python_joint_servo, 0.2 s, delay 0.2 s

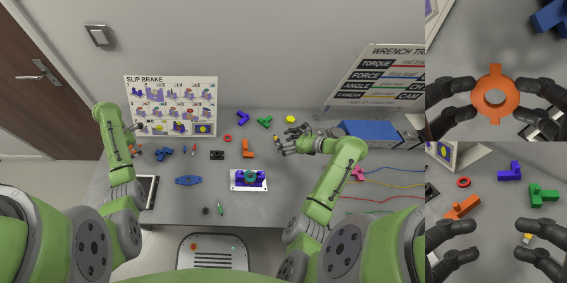R joints 35 -12 46 74 88 -115 58, 537 -282 121, 54 55 -64, 71 -70 0, 40, tips 19 -28 131, 18 28 131, -18 28 131, -18 -28 131. L joints 24 14 19 77 56 -143 70, 505 387 47, 0 0 -100, -79 -62 0, 40, tips 18 27 131, 18 -29 130, -18 -29 130, -18 28 129. Torso joints 723. Base. Head 2 57. Camera 103 3 756, 55 2 -84, 4 -100 0
right.servo_j([0.609, -0.213, 0.794, 1.298, 1.529, -2.007, 1.010])
right.gripper.move(0.040)
right.move_thumb(0.019, -0.028, 0.131)
right.move_index(0.018, 0.028, 0.131)
right.move_middle(-0.018, 0.028, 0.131)
right.move_ring(-0.018, -0.028, 0.131)
left.servo_j([0.419, 0.252, 0.333, 1.347, 0.980, -2.496, 1.225])
left.gripper.move(0.040)
left.move_thumb(0.018, 0.027, 0.131)
left.move_index(0.018, -0.029, 0.130)
left.move_middle(-0.018, -0.029, 0.130)
left.move_ring(-0.018, 0.028, 0.129)
torso.move(0.723)
base.move(0.000, 0.000, 0.000)
head.move(0.035, 0.991)

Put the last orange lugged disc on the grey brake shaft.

right.servo_j([0.608, -0.212, 0.801, 1.298, 1.533, -2.014, 1.021])
right.move_ring(-0.018, -0.028, 0.130)
left.servo_j([0.177, 0.193, 0.485, 1.313, 1.120, -2.663, 1.455])
left.gripper.move(0.025)
left.move_thumb(0.018, 0.023, 0.129)
left.move_index(0.018, -0.024, 0.129)
left.move_middle(-0.018, -0.024, 0.129)
left.move_ring(-0.018, 0.024, 0.128)
torso.move(0.719)
